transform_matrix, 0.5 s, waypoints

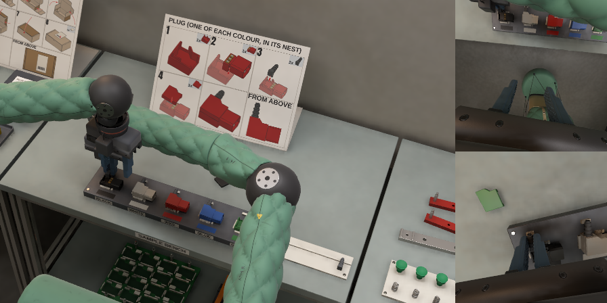R 727 303 41, 0 0 -100, -1 -100 0, 11. L 538 171 301, 0 0 -100, -14 -99 0, 49. Base. Camera -426 -402 1532, 65 21 -73, 36 -93 5
right matrix: 1.000 -0.014 -0.003 0.727 -0.015 -1.000 -0.003 0.303 -0.003 0.003 -1.000 0.041; gripper: 0.011
left matrix: 0.990 -0.138 -0.003 0.538 -0.138 -0.990 0.002 0.171 -0.003 -0.001 -1.000 0.301; gripper: 0.049
base: 0.000 0.000 0.000

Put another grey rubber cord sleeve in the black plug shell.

right matrix: 1.000 -0.015 -0.003 0.725 -0.015 -1.000 -0.002 0.303 -0.003 0.002 -1.000 0.038; gripper: 0.000
left matrix: 0.990 -0.138 -0.004 0.538 -0.138 -0.990 0.001 0.171 -0.004 0.000 -1.000 0.301
